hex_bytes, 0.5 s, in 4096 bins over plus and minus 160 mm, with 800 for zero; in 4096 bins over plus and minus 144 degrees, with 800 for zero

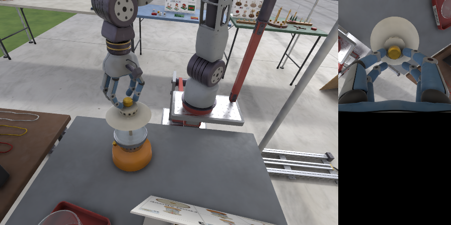R -110 349 455, 0 100 0, -74 0 -67, 35, tips 19 -25 147, 18 25 147, -18 25 146, -18 -25 147. Base. Camera 623, 5 66 75, 100 -8 0

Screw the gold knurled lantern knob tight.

86E8C97FB8007FD4A4B9F800800800800800800800800800800800800800800800
